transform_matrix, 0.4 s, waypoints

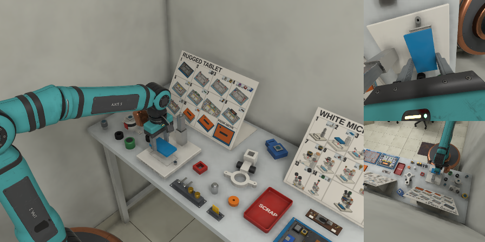R 548 52 75, 0 0 -100, -99 -12 0, 55. Base. Camera 28 -745 934, 49 61 -62, 77 -64 -3
matrix: 0.117 -0.993 -0.001 0.548 -0.993 -0.117 0.003 0.052 -0.003 0.001 -1.000 0.075; gripper: 0.055
base: 0.000 0.000 0.000

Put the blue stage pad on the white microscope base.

matrix: 0.101 -0.995 -0.003 0.547 -0.995 -0.101 0.000 0.048 -0.001 0.003 -1.000 0.045; gripper: 0.049
